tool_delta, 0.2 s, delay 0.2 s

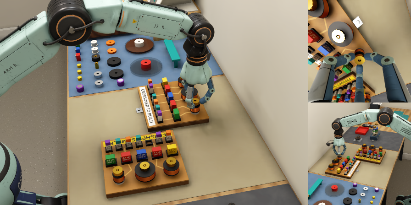R 95 740 918, -1 100 0, 55 0 -84, 27, tips 0 -21 146, 18 11 146, -20 11 146. Base. Camera 809, -3 63 78, 100 5 0

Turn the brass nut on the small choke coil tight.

R500499499500500399504t500498500i503501501m499501500
